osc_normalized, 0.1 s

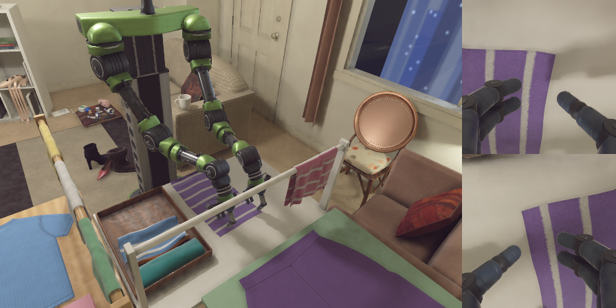R 751 -63 63, 0 0 -100, -100 5 0, 39, tips 0 -29 146, 12 27 147, -12 27 147. L 749 99 62, 0 0 -100, 100 3 0, 39, tips 0 29 146, 12 -27 147, -12 -27 147. Base. Camera 1386 -563 1004, -63 50 -59, 60 80 5

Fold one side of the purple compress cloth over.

[0.001, 0.005, -0.030, 0.000, 0.000, 0.000, 0.38, 0.000, 0.000, 0.000, 0.000, 0.000, 0.000, 0.000, 0.000, 0.000, 0.003, 0.000, -0.030, 0.000, 0.000, 0.000, 0.38, 0.000, 0.000, 0.000, 0.000, 0.000, 0.000, 0.000, 0.000, 0.000, 0.000, 0.000, 0.000]
